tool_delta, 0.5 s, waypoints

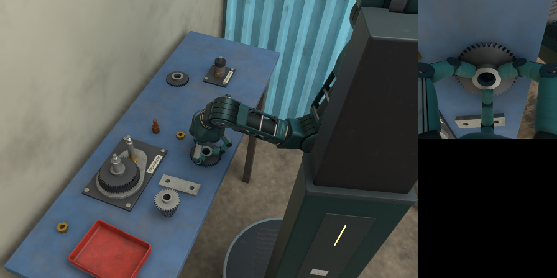R 18 891 756, 0 100 0, 56 0 -83, 35, tips 0 -27 136, 22 13 135, -21 12 136. Base. Camera 897, 2 74 68, 100 -3 0

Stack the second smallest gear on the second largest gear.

R485496475500500500485t500516492i481489486m519489486 B500500500
